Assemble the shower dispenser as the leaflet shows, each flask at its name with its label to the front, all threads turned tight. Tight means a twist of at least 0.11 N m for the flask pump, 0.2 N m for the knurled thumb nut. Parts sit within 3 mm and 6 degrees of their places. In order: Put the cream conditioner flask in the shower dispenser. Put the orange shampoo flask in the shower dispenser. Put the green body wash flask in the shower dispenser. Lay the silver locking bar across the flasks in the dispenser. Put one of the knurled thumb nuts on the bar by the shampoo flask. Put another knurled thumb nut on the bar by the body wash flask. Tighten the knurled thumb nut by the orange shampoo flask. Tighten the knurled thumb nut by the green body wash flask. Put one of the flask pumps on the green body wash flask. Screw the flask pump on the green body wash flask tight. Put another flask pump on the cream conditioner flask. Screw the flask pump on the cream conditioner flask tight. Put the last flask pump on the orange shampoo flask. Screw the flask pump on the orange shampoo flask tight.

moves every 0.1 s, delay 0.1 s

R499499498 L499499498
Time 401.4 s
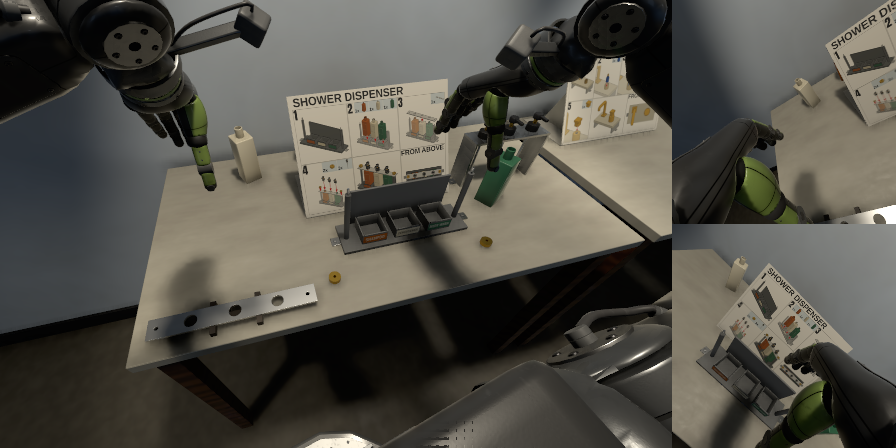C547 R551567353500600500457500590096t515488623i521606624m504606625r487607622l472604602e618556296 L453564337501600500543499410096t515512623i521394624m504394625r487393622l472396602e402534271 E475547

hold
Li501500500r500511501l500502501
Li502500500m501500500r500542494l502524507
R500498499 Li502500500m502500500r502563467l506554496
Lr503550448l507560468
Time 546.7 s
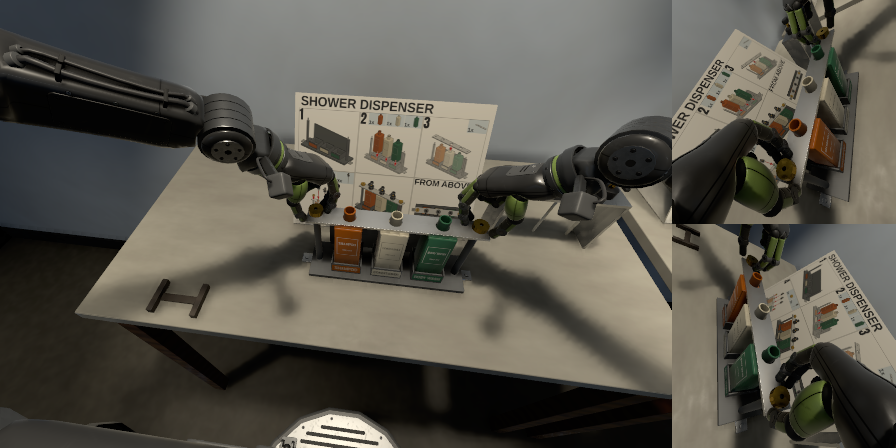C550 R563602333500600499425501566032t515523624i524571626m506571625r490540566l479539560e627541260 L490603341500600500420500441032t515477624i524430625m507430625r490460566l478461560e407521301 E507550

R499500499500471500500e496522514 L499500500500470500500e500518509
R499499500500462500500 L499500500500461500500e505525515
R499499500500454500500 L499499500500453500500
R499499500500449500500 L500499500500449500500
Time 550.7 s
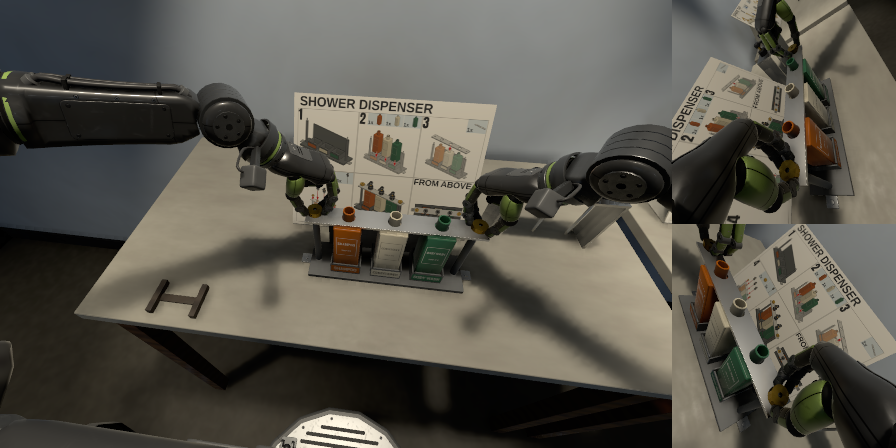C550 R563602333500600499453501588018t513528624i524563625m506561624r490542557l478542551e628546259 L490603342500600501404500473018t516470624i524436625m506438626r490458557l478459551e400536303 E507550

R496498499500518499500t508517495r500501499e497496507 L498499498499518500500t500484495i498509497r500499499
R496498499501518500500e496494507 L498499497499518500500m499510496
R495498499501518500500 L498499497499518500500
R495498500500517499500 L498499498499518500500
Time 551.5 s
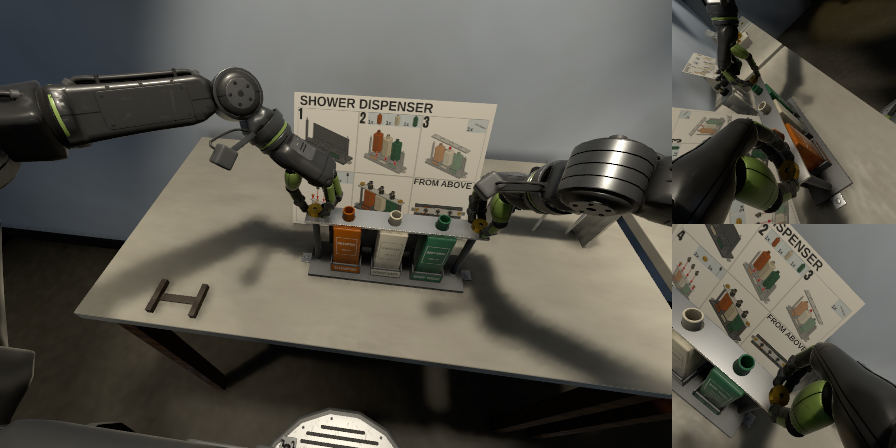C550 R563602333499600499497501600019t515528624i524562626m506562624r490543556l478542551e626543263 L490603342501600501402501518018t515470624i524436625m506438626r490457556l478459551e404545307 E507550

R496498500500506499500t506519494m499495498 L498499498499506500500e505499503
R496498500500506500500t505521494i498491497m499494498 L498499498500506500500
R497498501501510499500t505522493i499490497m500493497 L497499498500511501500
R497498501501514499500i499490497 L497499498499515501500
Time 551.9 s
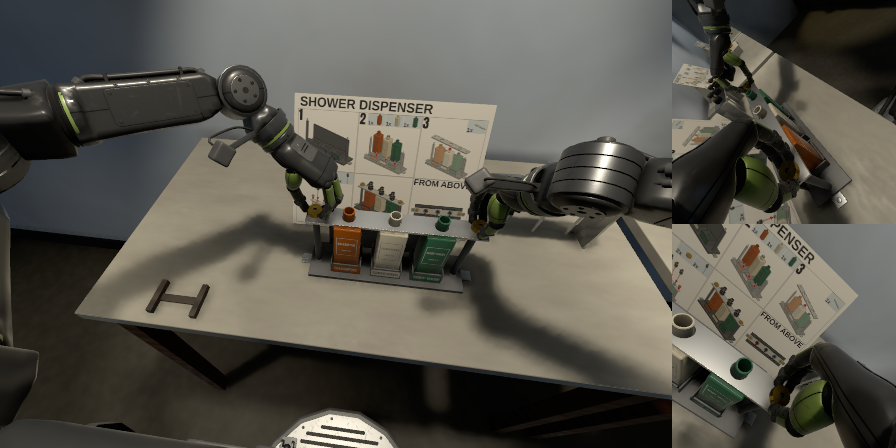C550 R563603333499600499508501600018t516529624i523563625m505562624r490543556l478542551e625543265 L490603342501600501404500528018t515470624i524436625m506438626r490457556l478459551e406546308 E507550

R496498501500513499500 L498499498499513500500
R496498501500509499500t504522493 L497499498499509500500t500483495m500511495
R496498501500506499500 L497499498499507501500
R497498500500505500500 L498499498500506501500
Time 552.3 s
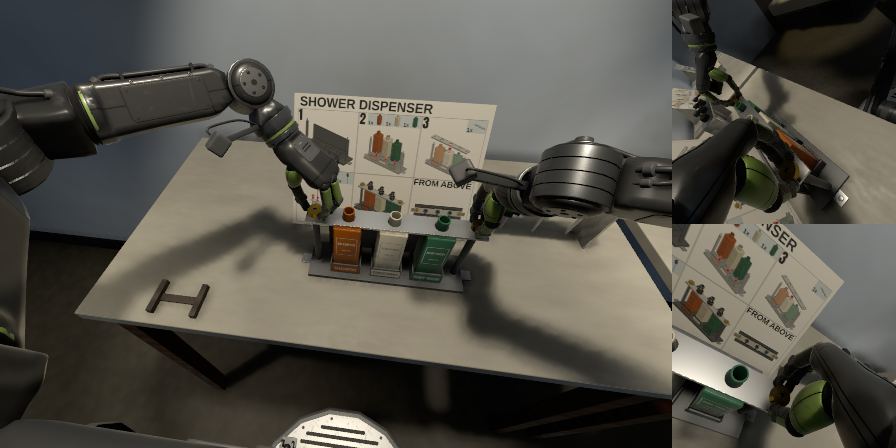C550 R563603333499600500525500597018t515529624i524562625m506562624r490543556l478542551e622543269 L490603342501600501410501544018t515470624i524436625m505438626r490457556l478459551e409548311 E507550

R497498501500506500500 L498499498500506500500
R497498501500506499500t506521493i498491497 L497499498499506500500
R497497501500506499500 L497499499499506501500
R497497501500506499500 L497499498500506501500
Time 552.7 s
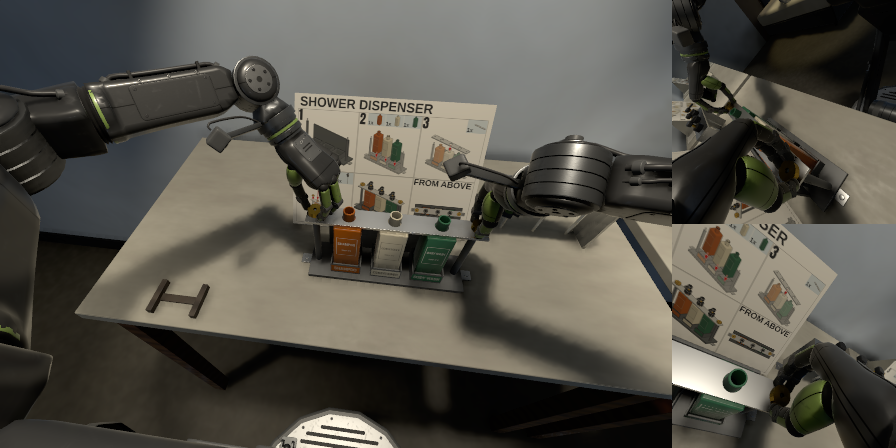C550 R563603333499600500533501594018t515529624i524562625m506563624r490543556l478542551e621543271 L490603342501600500415501552018t515470624i524436625m505438625r490457556l478459551e411548312 E507550

R497498501500506499500 L497499498500506501500
R497498501500506499500 L497499499499506501500
R497497501500506499500 L497499499499506500500e509498504
R497497501501506499500e494496507 L497499498500507500500
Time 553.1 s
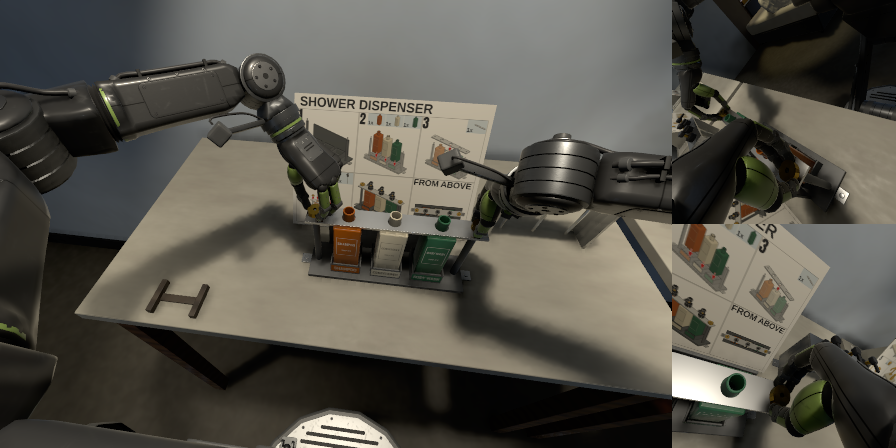C550 R563603333499600499542501591018t515529624i523562625m506563624r490543556l478542551e619542274 L490603342501600500420500559018t516470624i524436625m505438625r490457556l478459551e413549313 E507550

R497498501501510500500 L497499498500511501500
R496498501500515500500 L497499499499515501500
R497497501500513499500 L497499499499513501500
R496497501500508499500 L497499499500509501500
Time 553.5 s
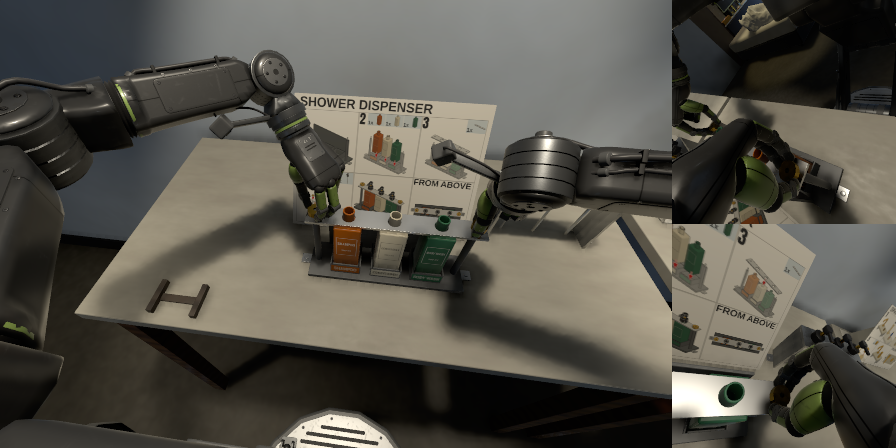C550 R563603333499600500557501582018t515529624i523563625m506563624r490543556l478542551e616541277 L490603342501600500431500572018t516470624i524436625m505438625r490457556l478459551e417549315 E507550

R498498499500500500500 L498499499500500500500
hold
hold
Rt504520494
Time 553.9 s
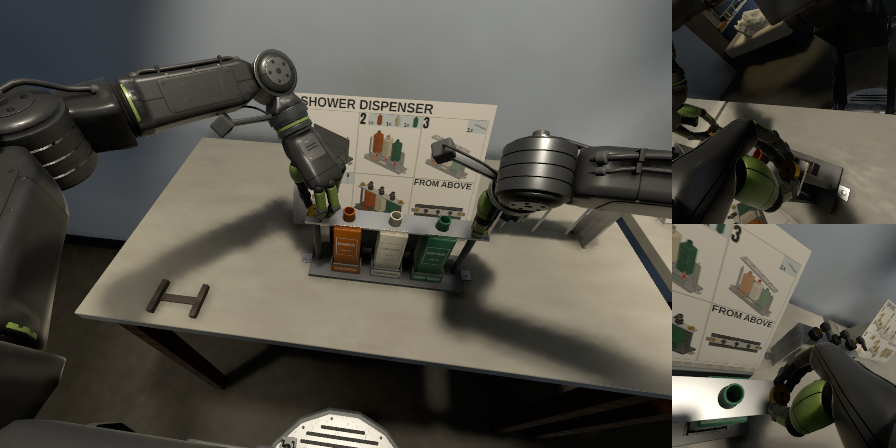C550 R563603333498600500558501581018t516530624i524563625m506563624r490543556l478542551e616541278 L491603342501600500432500574018t516470624i524436625m505438625r490457556l478459551e419549315 E507550

hold
Lt498483494i498510497
R498498500500504499500 L498499499500504500500
R498498500500511499500 L498499499500511500500
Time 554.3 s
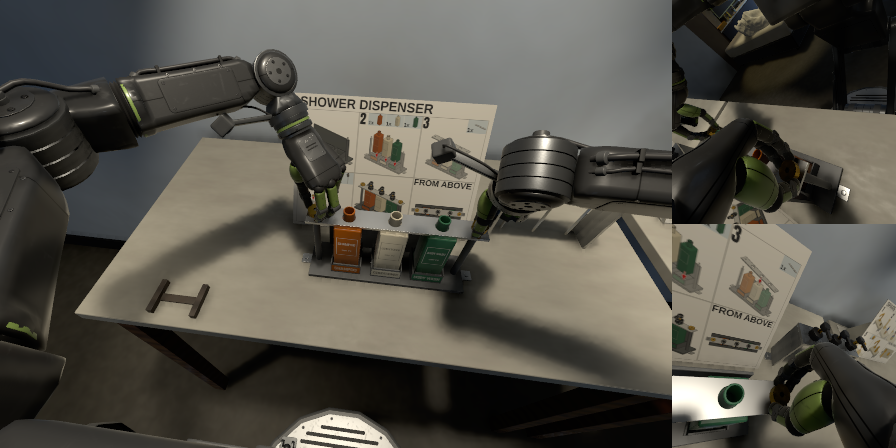C550 R563603333498600500559501581018t515530624i524563625m506563624r490543556l478542551e616541278 L491603342501600500433500574018t516470624i523436625m505438625r490457556l478459551e419549315 E507550

R498499500500515499500 L498499499500515501500
R498499500500516499500 L498499499500516501500t497482494i499511497
R498498500500516499500 L498499499500516500500
R498498500500516499500t504519494e487497512 L498499499500516500500e516498505
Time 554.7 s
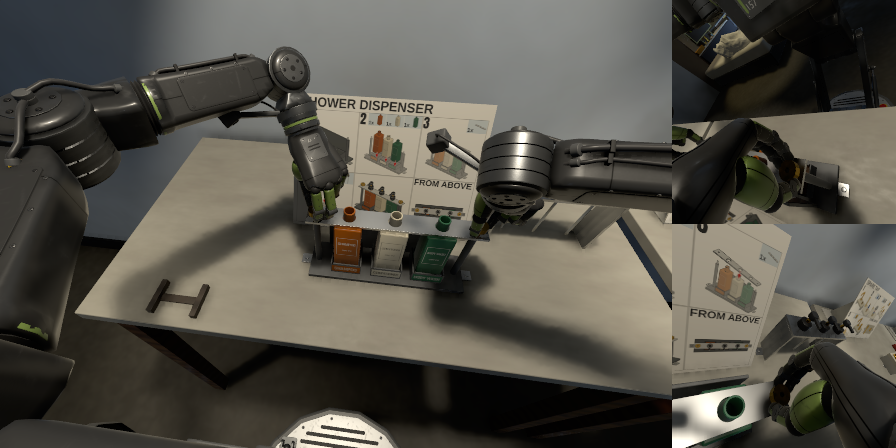C550 R563603333498600500575501566018t515530624i524563625m506563624r490543556l478542551e613541282 L491603342501600500451500587018t517470624i523436625m505438625r490457556l478459551e424550317 E507550

R498498500500513499500 L498499499500514501500
R498498500499509499500 L498499499500510501500
R498498500499507500500 L498499499500506500500
R499499499501497500500 L498499499500497500500t495483494
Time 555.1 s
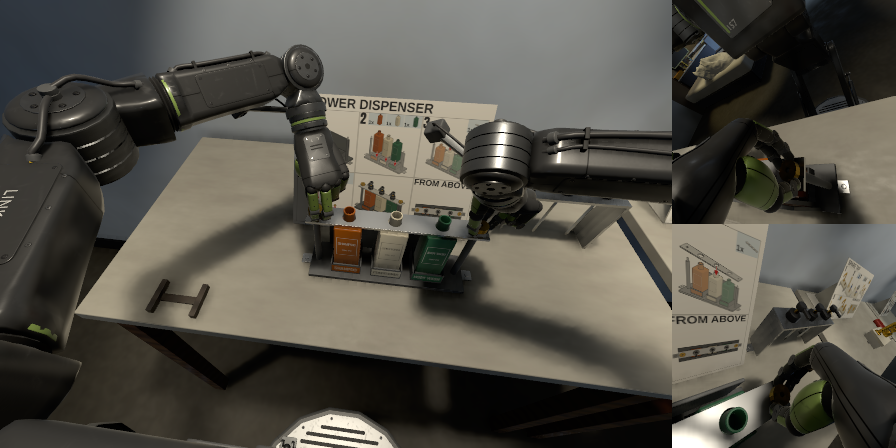C550 R563602333499600500585501552018t514530624i524563625m506564625r490543556l478542551e609541285 L491603342501600500466500594018t517470624i524435625m505439625r490457556l478459551e429549318 E507550

hold
R499498499500498499500
hold
hold
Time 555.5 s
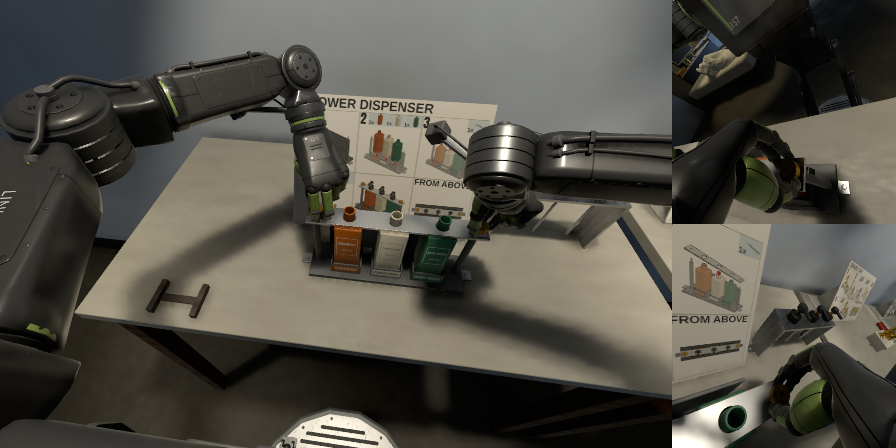C550 R563602333499600501583501556018t515530624i524564625m506563624r490543556l478542551e610541285 L491603342501600500463500593018t517470624i524436625m505439625r490457556l478459551e429550318 E507550

R498499500500499500500t502509498i499495499m500496499 L498499499500499500500t497491497i499505498m501505498
R498499500500497500500t500501500i500500501m500499500 L498499499500497500500t500501500i500501500m500501500
R498498499500496500500t500498500i500502500m500502500 L498499499500496500500t500502500i500498500m500498500
R498499499500495500500t500496500i500504500m500504500 L498499499500495500500t500504500i500496500m499496500
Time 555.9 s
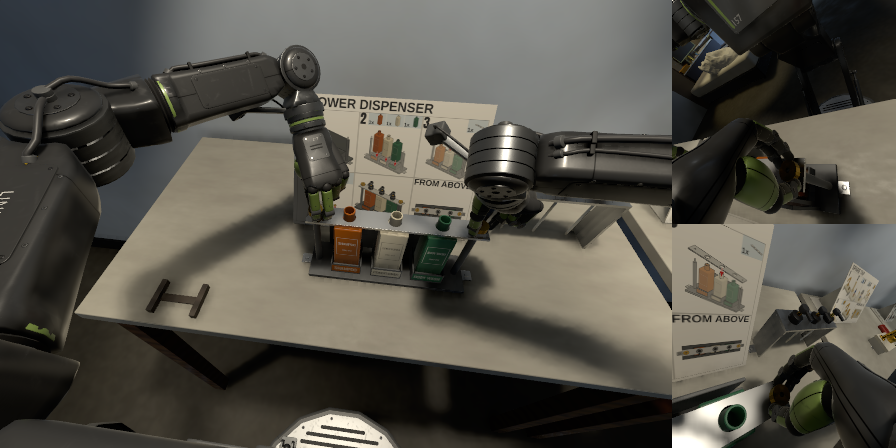C550 R563602333498600501582501558021t515529625i524565626m506564625r490543556l478542551e610541285 L491603342501600500460501592020t518472624i524435626m505438626r490457556l478459551e428550318 E507550

R498499500500491499500t500494500i500506499m500506500r500499502l500499501 L498499499500491500500t499505500i500494500m500492500r500501502l500501501
R498498500500485499500m500506500r500497503l500499503 L498499499500485500500t498504500m501492500r500503503l501503503
R498498499499473499500t500498500i500502500m500503501r500498506l500499503e516499482 L498498498500472500500i500498500m501495500r500502506l501502505e475496493
R498498499499461499500r500499504l501498505 L498498498500460501500m501499500r500501504
